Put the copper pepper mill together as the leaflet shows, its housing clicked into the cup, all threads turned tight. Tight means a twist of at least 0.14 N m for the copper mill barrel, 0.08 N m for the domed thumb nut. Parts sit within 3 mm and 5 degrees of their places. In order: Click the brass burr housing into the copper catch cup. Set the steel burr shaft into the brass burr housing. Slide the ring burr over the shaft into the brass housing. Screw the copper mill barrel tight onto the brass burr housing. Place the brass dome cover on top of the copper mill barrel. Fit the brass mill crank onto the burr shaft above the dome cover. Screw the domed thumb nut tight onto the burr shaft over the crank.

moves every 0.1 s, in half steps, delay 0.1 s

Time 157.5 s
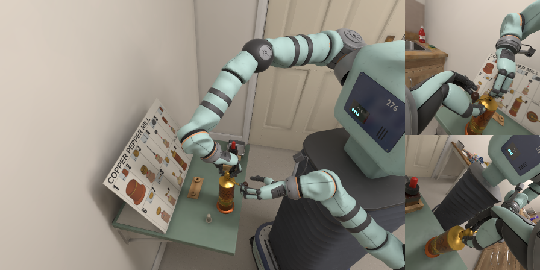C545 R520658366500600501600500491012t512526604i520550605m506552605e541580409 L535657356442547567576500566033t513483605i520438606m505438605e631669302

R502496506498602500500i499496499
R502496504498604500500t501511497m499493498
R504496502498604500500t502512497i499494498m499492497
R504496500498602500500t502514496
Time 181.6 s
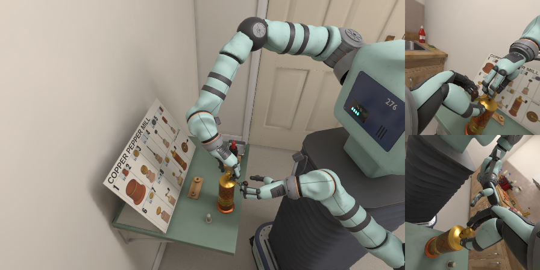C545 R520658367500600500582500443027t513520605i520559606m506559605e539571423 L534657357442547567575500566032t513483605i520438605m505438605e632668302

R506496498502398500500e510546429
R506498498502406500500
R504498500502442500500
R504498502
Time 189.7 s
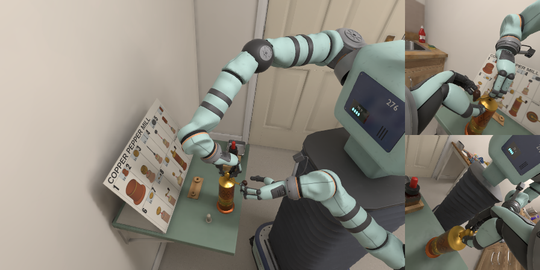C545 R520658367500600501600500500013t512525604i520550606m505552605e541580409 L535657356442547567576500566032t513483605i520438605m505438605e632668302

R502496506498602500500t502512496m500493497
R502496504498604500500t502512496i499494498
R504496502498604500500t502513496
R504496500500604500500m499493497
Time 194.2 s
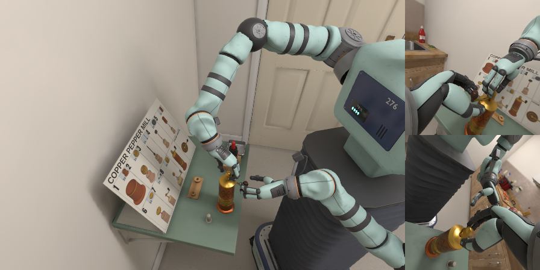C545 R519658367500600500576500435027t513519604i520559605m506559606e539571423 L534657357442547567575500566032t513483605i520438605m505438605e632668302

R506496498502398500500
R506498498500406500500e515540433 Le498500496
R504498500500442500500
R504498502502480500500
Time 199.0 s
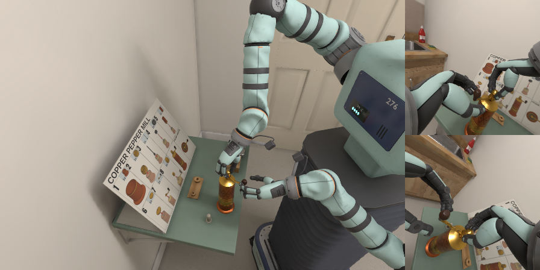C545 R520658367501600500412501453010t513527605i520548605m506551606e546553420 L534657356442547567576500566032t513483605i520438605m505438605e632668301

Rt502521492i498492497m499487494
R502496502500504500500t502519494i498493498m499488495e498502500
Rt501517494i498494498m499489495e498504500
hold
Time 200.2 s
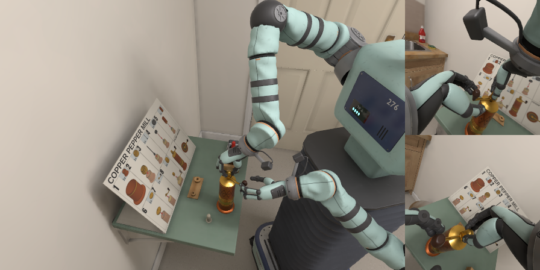C545 R521658367501600500400501510010t512527605i520548605m506551606e546557413 L535657356442547567576500566033t513483605i520438605m505438605e631668301

Rt503519493i498493497m498488494
Rt503521492i498492497m498487494
R502496500500508500500t503523491i498491497m499486493 Li499501500
R500496502500536500500t504524490i498491496m500486493
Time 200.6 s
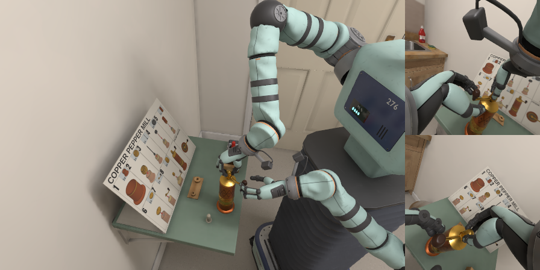C545 R521658367501600500401501510010t512527605i520548605m504551606e546557413 L535657356442547567576500566033t513483605i520438605m505438605e631668301

R502496502500556500500 Li499502500
R504496500500538500500i498490496m501486493
R502496500500514500500
hold
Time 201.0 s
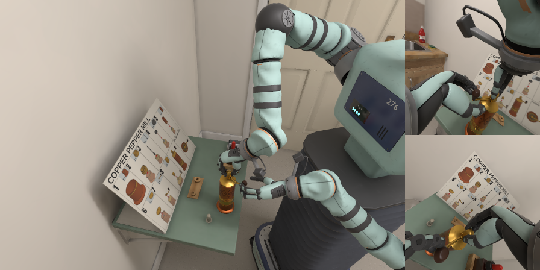C545 R521658367501600500407501538009t510528604i520548605m505551606e548558406 L535657356442547567576500566033t513483605i519438606m505438605e631668301

R502496504 Li500502499
Rt504517494i499494497m499489495
Rt501505499i500498500m500497499
Rt500499500i500501500m500501500
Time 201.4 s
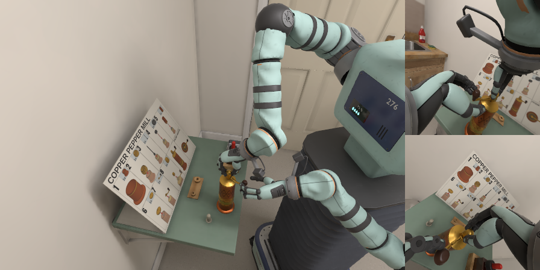C545 R521658367501600500408501538009t510527605i520548605m505551606e548558406 L535657356442547567576500566032t513483605i520439605m505438605e631668301

Rt500499500i499502500m500501500 Li501502500
Rt501498500i499502500m500502500 Li501501500
Rt501498500i500503500m500502500
R502496502500490500500t501495499i500507500m500506499 Li500499501
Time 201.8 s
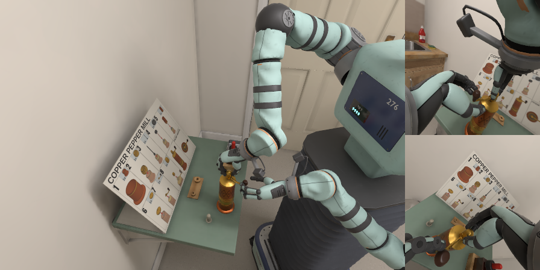C545 R521658367501600500408501538015t510525605i520550605m505554606e548558406 L535657356442547567576500566032t513483605i520440605m505438605e631668301

R500496502500450500500t502494500i500510500m500507499
R500498504500412500500i500510500m500505499
R502498506498396500500t502498500i500505500m500502500
R502498504498394500500i500501500
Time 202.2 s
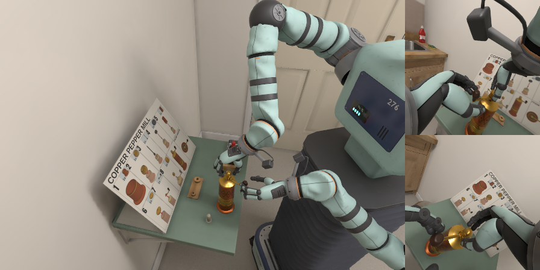C545 R520658367501600501400501494028t512519605i520560605m505560605e545558415 L535657356442547567576500565032t513483605i520438606m505438605e631668301

R502498504500392500500i500498500m500499500e485512589
R502498504500402500500
R502496502498440500500
hold
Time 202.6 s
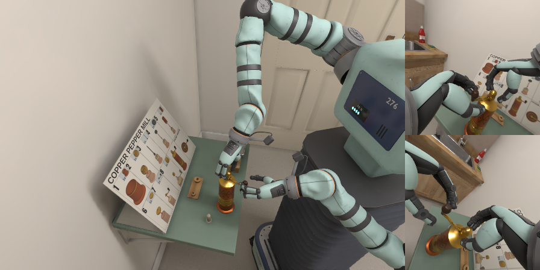C545 R520658368500600501430501429027t513520604i520559605m505559605e542560433 L534657357442547567576500566032t513483605i520439606m505438605e632668301

hold
hold
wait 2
R502498500
hold
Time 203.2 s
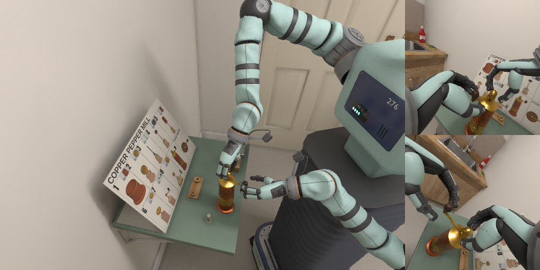C545 R520658368501600500432501426027t513520604i520559605m505559605e542560435 L535657356442547567576500566032t513483605i520439606m505438605e632668301

R502498500
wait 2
R500498500t500503500i500497500m500496500
R500498498500500502500t500504500i500496500m500495500
R502498498t500504500i500496500m500495500
R502498498t500504500i500496500m500494500
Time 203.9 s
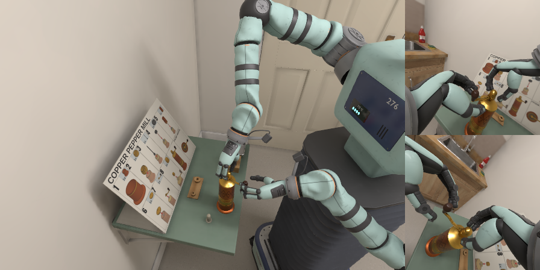C545 R520658367500600500432500426023t513522604i520557605m505557606e541561435 L535657356442547567576500566032t513483605i520439606m505438605e632668301

Rt500504500i500496500m500494500
Ri500496500m500494500
Rt500502500i500495500m500494499
Rt500501500i499500500m500498499
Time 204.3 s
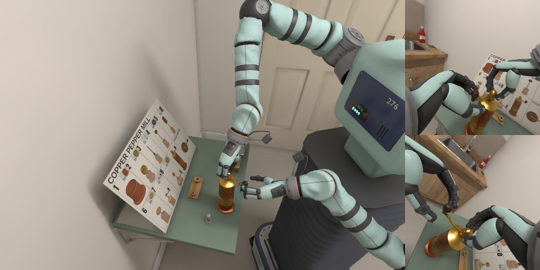C545 R520659367500600500432500426014t513525605i520553605m505551606e541561434 L535657356442547567576500566032t513483605i520439606m505438605e632668301

Rt501510497i499497499m500496498
R502498500500508500500t502519493i498493497m499493496
R504498500500542500500t502524491i499490496m499490495e500500478
R504496500500572500500t503521492i498489496m499490495
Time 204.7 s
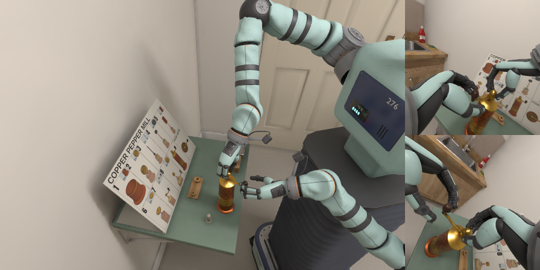C545 R520659367500600500431500428011t513527604i520552605m505549605e541561434 L535657356442547567576500566032t513483605i520439606m505438605e632668301

R504496500500556502500i498488496
Rt507520492m500490495 Li500500499m500501500
hold
Li499500499
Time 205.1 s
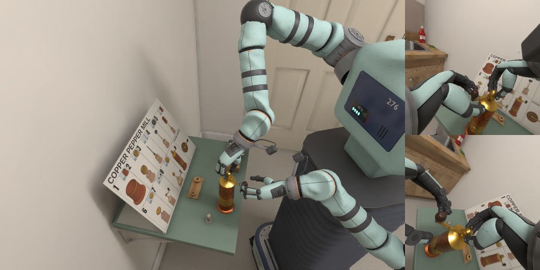C545 R520659367500600500410500457009t509528604i520551605m505548605e541561428 L535657356442547567576500566033t513483605i520438606m505437605e631668301

R502496502500502500500 Lm500502500
R502496500500518500500e504494480
R502496498500538500500
R504496496500534500500t508519492
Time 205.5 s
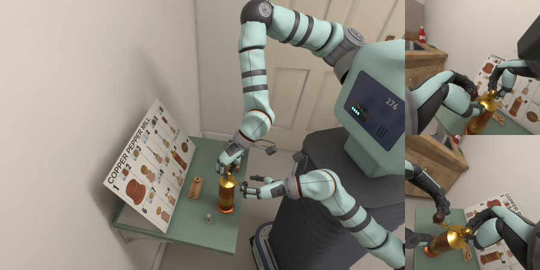C545 R520659367500600500408500462007t510529603i520551605m506547604e542561427 L534657356442547567576500566033t513483605i520438605m505438606e632668301

R504496498500516500500t509520492i497485494m499496499
Lm501502499
hold
hold
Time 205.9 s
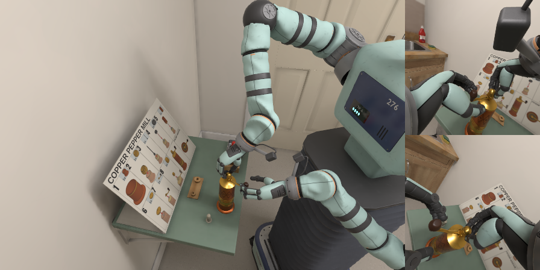C545 R520659367500600500403500476003t509531603i520552605m505542602e542560423 L535657356442547567576500566033t513483605i519438605m505438606e631668301

Rt507513496i498489497m500499500 Lm500502499
Rt502503499i500497499m501500500
Rt500499500i500501500m500501500
Rt500499500i500501500m500502500
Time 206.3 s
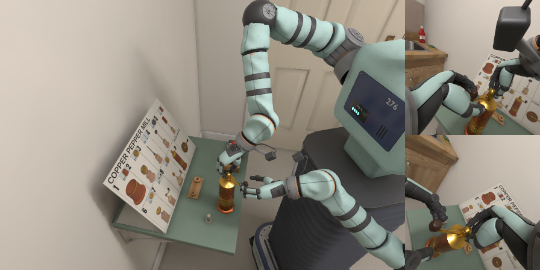C545 R520659367500600500403500476004t509530603i520552606m505542603e542560423 L534657356442547567576500566032t513483605i519438605m506438605e631668301

Rt500499500i499502500m500502500
R502498500500494500500t501498500i500502500m500503500 Lm500500501
R502498500500456500500t502493500i500507499m500512501 Lm500499501
R502498500500416500500t503491500i500509499m500517501e491506565
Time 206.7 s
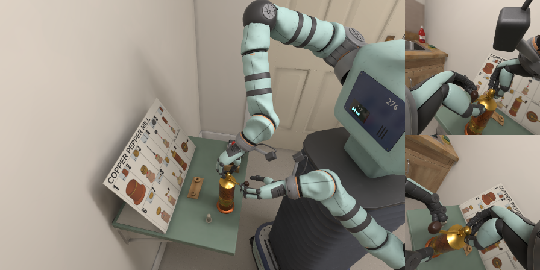C545 R520659367500600500403500476008t508528603i520554606m505543603e542560423 L535657356442547567576500566032t513483605i519438605m506440604e631668301

R502496504500396500500t503493501i500506500m500519502
R500498504500392500500i500501500m500511501
R500498502498392500500i500497500m500502501
R502496500498400500500m500497501
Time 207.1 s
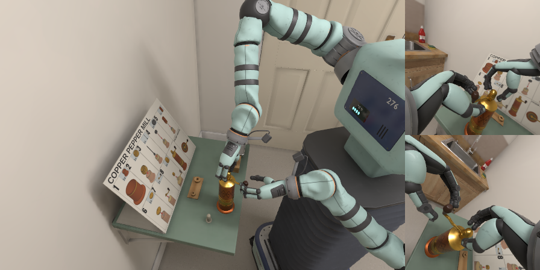C545 R520659367500600501443500418029t512520604i520562605m505562605e541560435 L535657356442547567576500566032t513483605i519438605m506439605e632668301

R502496502500438500500
R502496502502478500500
hold
hold
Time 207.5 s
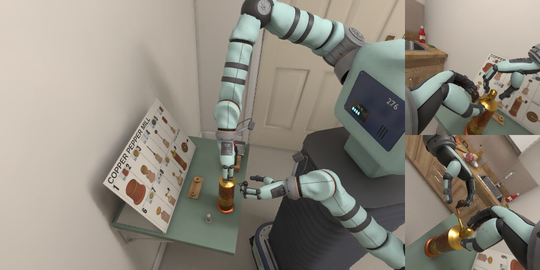C545 R520659367499600500488500401027t512520604i520559605m505559605e542559432 L534657356442547567576500566032t513483605i519438605m506439605e632668301

Rt501502500i500498500m500497500
R502498500498500498500t501504500i500496500m500495500
Ri500496500m500495500
Rt500504500i500496500m500494500
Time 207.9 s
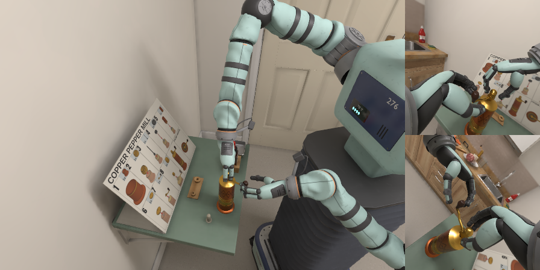C545 R520659367500600500488500401024t513521604i520558605m505557606e542559432 L535657356442547567576500566032t513483605i519438605m506439605e632668301

R502496500t500504500i500496500m500494500
Rt500504500i500496500m500494500
Rt500504500i500496500m500494499
Rt500499500i500495500m500499499
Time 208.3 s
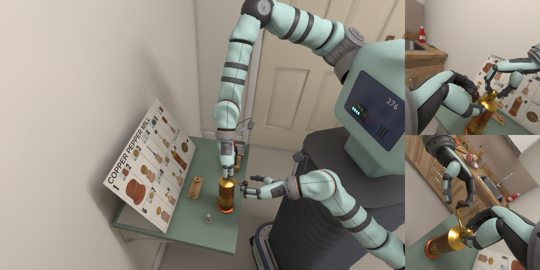C545 R520659367500600499488499401014t513525604i520553605m505551606e542559432 L535657356442547567576500566032t513483605i519438605m506439605e632668301

Rt500508498i499497499m500496498
R502498502500508500500t501517494i498494497m500493496
R502498502500542500500t502521493i498493497m500491496
R504496500500574500500t502515495i499494498m500493497e498508522
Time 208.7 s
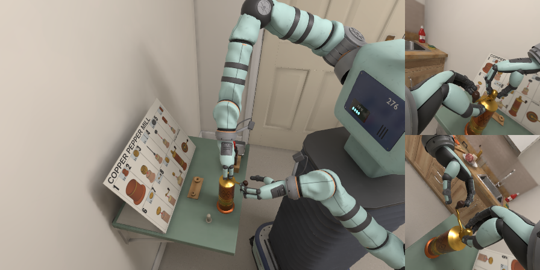C545 R520659367500600499486500401011t513526604i520551605m505549605e542559432 L535657356442547567576500566032t513483605i519438605m506439605e632668301

R504496502500556500500t502516494i499492497m499491496
Rt503518493i499491497m499490495
Rt504520493i498491497m499489495 Li501501501
Rt504521492i498490497 Lm499500500
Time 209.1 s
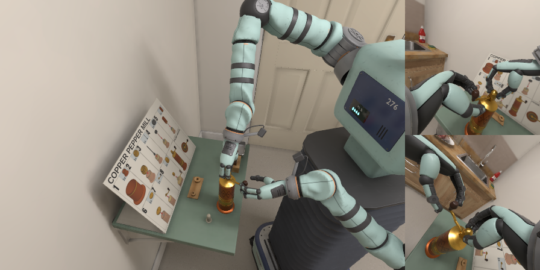C545 R520659367500600499452500412010t511527604i520551605m505549605e542560436 L535657356442547567576500566033t513483605i519438605m506438606e631668301

R502496502m499488495
hold
R502496500500518500500t505521491i498490496
R502496500500550500500
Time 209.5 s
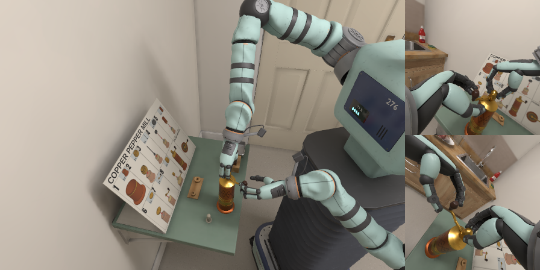C545 R520659367500600499450499413010t511527604i520551605m505548606e542560436 L535657356442547567576500566032t513483605i521438606m505438606e631668301

R504496500500554500500 Li499501499
R504496500502528500500 Li499501499
R502498500502508500500 Lm501501499
hold
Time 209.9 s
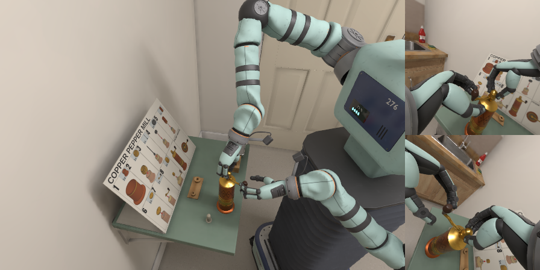C545 R520659367500600500428500430009t510528604i520550605m505549606e541562436 L535657356442547567576500566033t513483605i520438605m505438606e631668301

R502496502t508521492m500489494
hold
hold
Lm500501500
Li500502500
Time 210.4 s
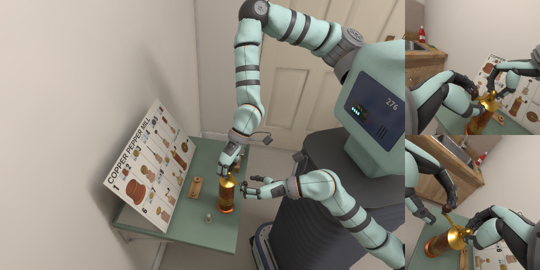C545 R520659367500600500428500430009t511528604i520550605m506549606e541562435 L534657356442547567576500566033t513483605i520438605m506438605e631668301

R504494500
hold
Rt508522492m498488494
R502496502500504500500
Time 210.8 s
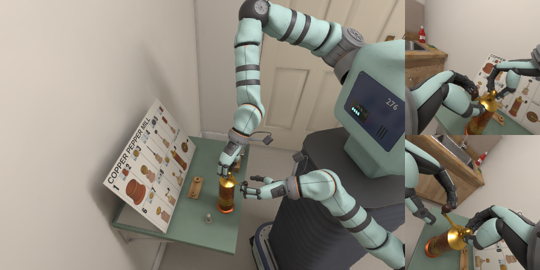C545 R520658367500600500428500430009t511528604i520550605m506549606e541562435 L535657356442547567576500566032t513483605i520439605m506438605e631668301

R502496502500518500500
R504496500500528500500i497488496m500492496 Lm499501500
R504496500500522500500
hold
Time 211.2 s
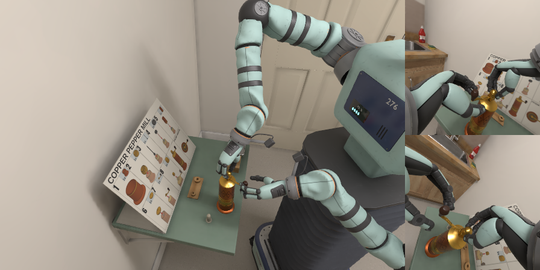C545 R520658367500600500421500439007t511529604i521552605m504545604e541562434 L535657356442547567576500566032t513483605i520438605m506438605e631668301

hold
Rt507515494i498490496m500496497
Rt502505498i499497499m500498499 Li500501500
Rt500499500i500501500m500501500
Rt500499500m500501500 L506496500m501502501
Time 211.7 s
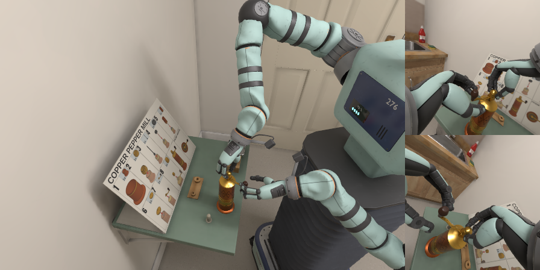C545 R520658367500600500419500442007t511529604i520552605m504545604e541562434 L534657356442547567576500566032t513483605i520439605m505438605e631668301

Rt501499500i500502500m500502500 L515496487
Rt501498500i500502500m500502500 L526498472m501500500
Rt501495500i500506500m500508500 L539496455i500499500
Rt502492500i499508499m501513500 L543492438i500499500m500499499e548482444
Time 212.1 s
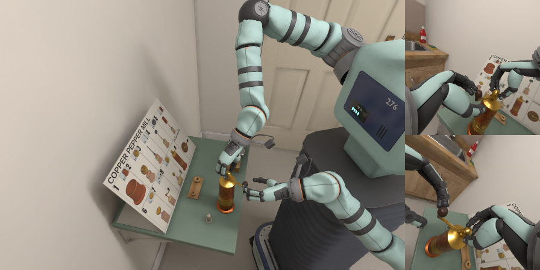C545 R520658367500600500418500442012t511526604i521555605m504548605e541562434 L537657353442547567576500566031t513483605i520439605m506440606e635668299

Rt501494501i499506500 L532486425e539472429
Ri500501500m501506501 L516482421e524468426
Rt500499500 L500478430e509468435
Ri500498500 L491478441e498470446
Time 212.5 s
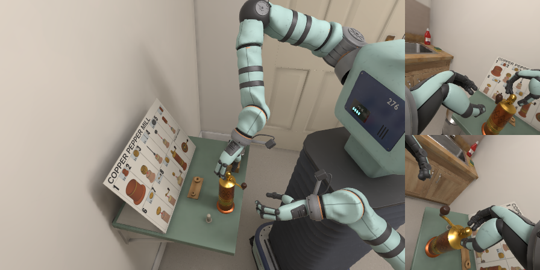C545 R520658367500600500418500442028t512519605i520561605m505560605e541562434 L544654338442547567576500565032t513483605i520438605m506439605e643662284

R500498502 L490480455e495474460
L491484469e496482472
L497490484e495490486
Le498498496
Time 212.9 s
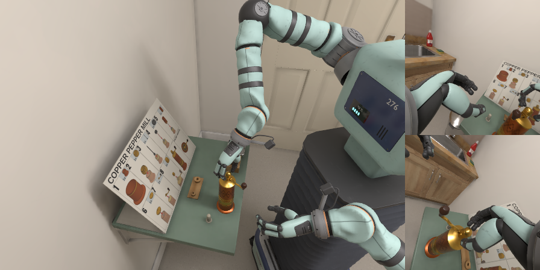C545 R520658367500600500418500442027t512519604i520559605m505559606e541562434 L541651327442547567576500565032t513483605i520438605m506439605e643657275

hold
hold
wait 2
Rt501504500i500495500m501495500
R502498500 L502496502
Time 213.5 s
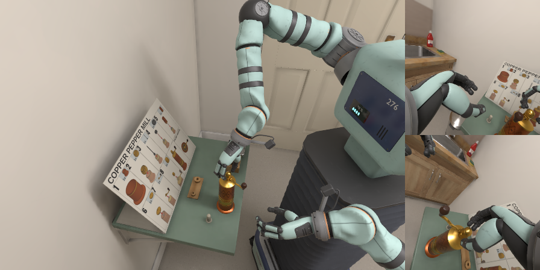C545 R520658367500600500418500442027t512519604i520559605m505559606e541562434 L541651326442547567576500566032t513483605i520438605m506439605e643656274

Ri500495500m500494500
Rt500504500i500495500m500494500
Ri500495500m500494500
R502498502t500503500i500495500m500494500
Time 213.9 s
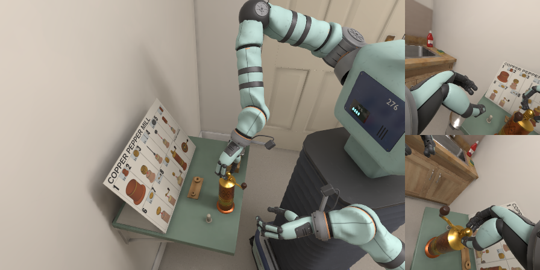C545 R520658367500600500418500442018t513523604i520554605m505553606e541562433 L541650326442547567576500566032t513483605i520438605m506439605e643656274

Rt500499500i500498500m500494499
R502498502500494502500t500503499i500498499m500498499
R502498502500458500500t501508498i499497499m500498498e503492510
R502498502500420500500
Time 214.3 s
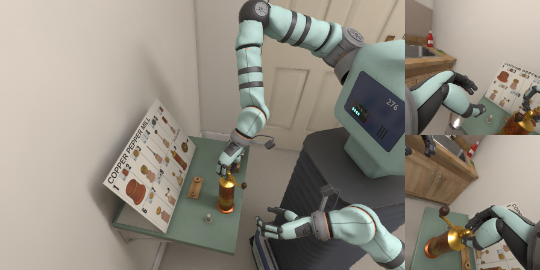C545 R520659367500600500419500441014t513523604i520551606m506549606e541562434 L541650326442547567576500566032t513483605i520438605m506439605e643656274

R502498502500404500500t501508498i499497499m500497498
R502498502500400500500t500508498i499496498
R502496500500400500500t500509497i499495498m499496498
R502496500500400500500
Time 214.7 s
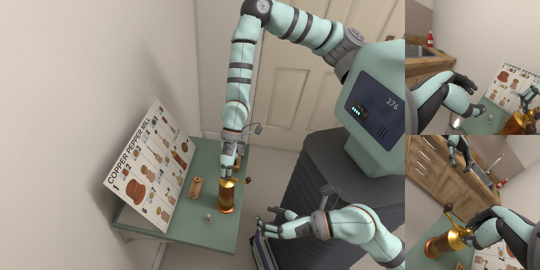C545 R520659367500600500474500404012t513526604i520551605m506550605e542559433 L541650326442547567576500566032t513483605i520438605m506439605e643656274

R502496500500400500500e490532469
R502496500500400498500e483554483
R502496502500400498500e482564479
R502498504500404500500
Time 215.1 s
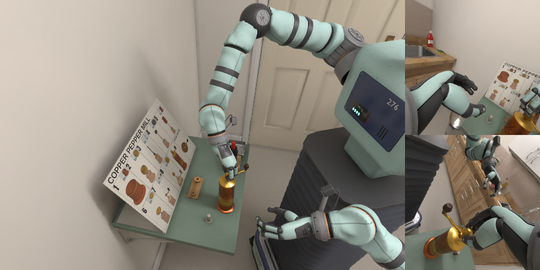C545 R520659366500600499548500412012t513526604i520551605m505549605e540565427 L541650326442547567576500566032t513483605i520438605m506439605e643656274

R502498502500426500500
R504496498502448500500
R506496498502458500500
R504496500500462500500
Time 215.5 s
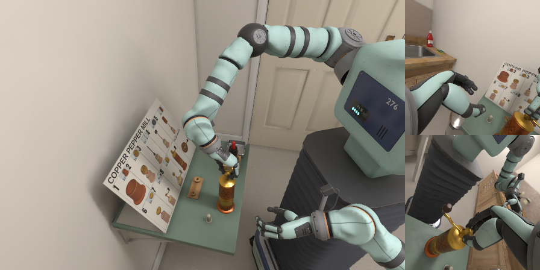C545 R520659367500600500588500453012t513526604i520551605m505549605e539574418 L541650326442547567576500566032t513483605i520438605m506439605e643656274

R502498502500478500500
R502498502500494500500
hold
hold
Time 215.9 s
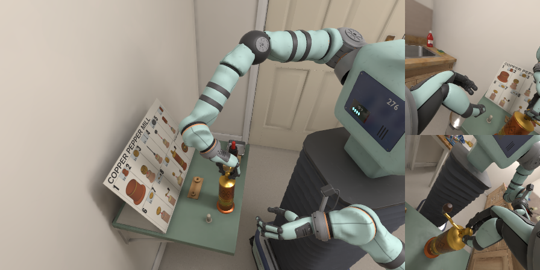C545 R520659366500600500595500469011t513526604i520551605m505549605e539577414 L541650326442547567576500566032t513483605i520438605m506439605e643656274

Rt500504499i500497499m500498499
R502496502t501500500i500499500m500499500
Rt500499500i500501500m500501500
Rt500499500i500502500m500502500
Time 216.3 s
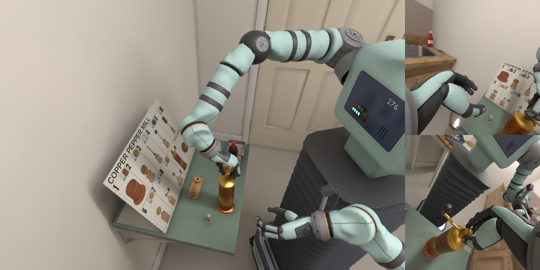C545 R520659366500600500595500469012t513525604i520552605m505549605e539576414 L541650326442547567576500566032t513483605i520438605m506439605e643656274

Rt500498500i500503500m500503500
Rt500497500i500503500m500503500
Rt500491500i500509500m500511500
Ri500509500m500511500
hold
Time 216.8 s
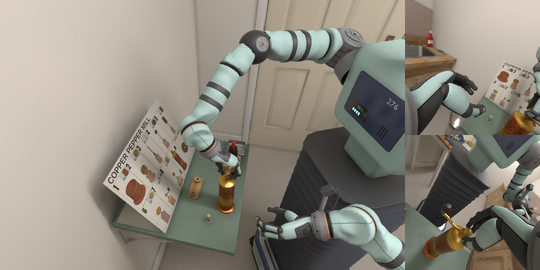C545 R520659366500600500595500469019t513523604i520555605m505552605e539576414 L541650326442547567576500566032t513483605i520438605m506439605e643656274

Rm501505500
Rt500504501i500497500m501498501
Rt500506501i500495500m501496501
Ri500495500
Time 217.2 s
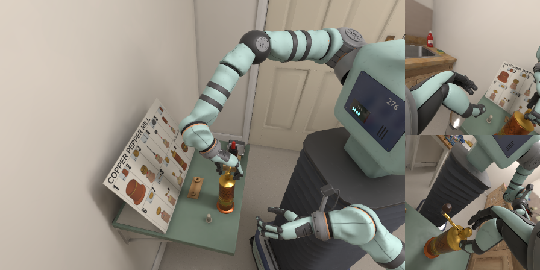C545 R520659366500600500595500469034t513516604i520563605m505563605e539576414 L541650326442547567576500566032t513483605i520438605m506439605e643656274

R502498500t500505500i500495500m500494500
Rt500505500i500495500m500494500
Rt500505500i500495500m500494500
Rt500505500i500495500m500494500
